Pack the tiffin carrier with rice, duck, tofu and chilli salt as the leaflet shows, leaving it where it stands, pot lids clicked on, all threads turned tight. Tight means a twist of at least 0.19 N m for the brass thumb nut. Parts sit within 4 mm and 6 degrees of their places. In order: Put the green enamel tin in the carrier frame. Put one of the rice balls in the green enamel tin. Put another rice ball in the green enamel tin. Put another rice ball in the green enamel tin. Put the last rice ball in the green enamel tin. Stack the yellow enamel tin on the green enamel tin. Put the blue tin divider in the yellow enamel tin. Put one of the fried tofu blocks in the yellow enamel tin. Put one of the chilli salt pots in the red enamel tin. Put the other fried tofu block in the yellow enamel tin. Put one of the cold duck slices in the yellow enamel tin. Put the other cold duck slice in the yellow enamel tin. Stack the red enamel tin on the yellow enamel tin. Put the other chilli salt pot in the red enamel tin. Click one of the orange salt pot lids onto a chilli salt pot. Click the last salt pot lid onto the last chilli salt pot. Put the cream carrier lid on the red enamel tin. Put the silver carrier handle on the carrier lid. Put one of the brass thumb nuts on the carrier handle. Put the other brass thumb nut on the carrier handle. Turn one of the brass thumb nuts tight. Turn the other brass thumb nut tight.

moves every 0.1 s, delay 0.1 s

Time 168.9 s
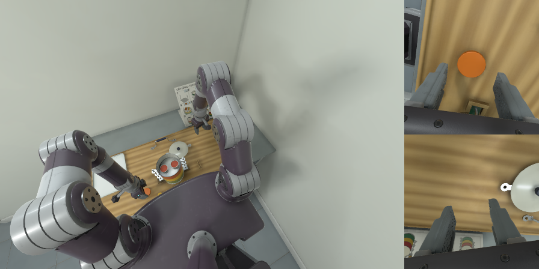C558 R497687372500600499423500436049e508567340 L417708286500600500448500585066e416581287

hold
R501499499500500500500
R501499499
hold
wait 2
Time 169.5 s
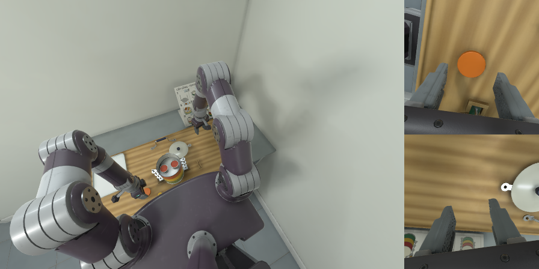C558 R497687372500600500423500436049e508567340 L417708286500600500448500585066e416581287

R499499499
L500500498
hold
L500499499
hold
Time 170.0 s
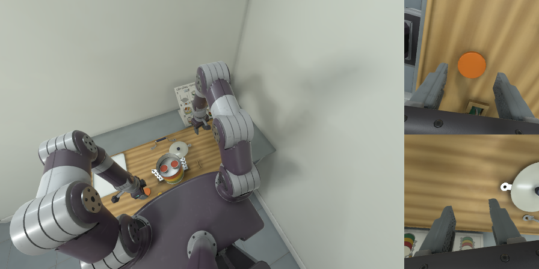C558 R497687372500600500423500436049e507567340 L417708286500600500448500585066e416582287

hold
L500510499
L500520499
L500524499501501500500
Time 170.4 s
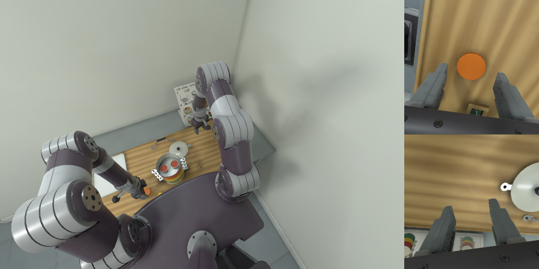C558 R497687372500600500423500436049e507567340 L417712286500600500448500585066e415586289

L500522500
L500514499
L500506499
hold
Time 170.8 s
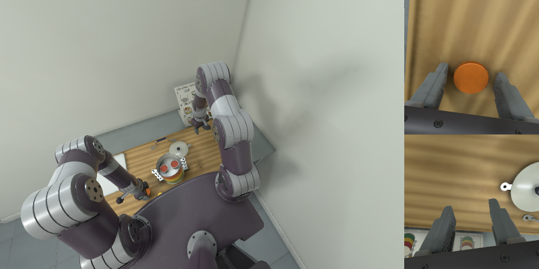C558 R497687372500600500423500436049e507567340 L417719286500600501449499586066e414593290

hold
L500500499500500501474
hold
L500499500500500500500
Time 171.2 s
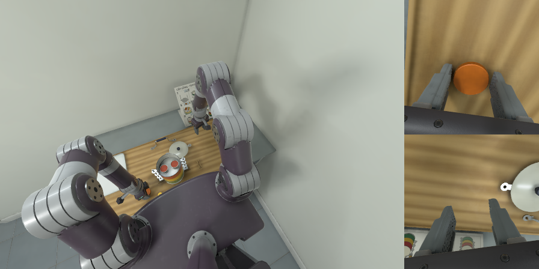C558 R497687372500600500423500436049e507567340 L417719286499600501449499586049e414593290

hold
hold
hold
L501490499
L501478499
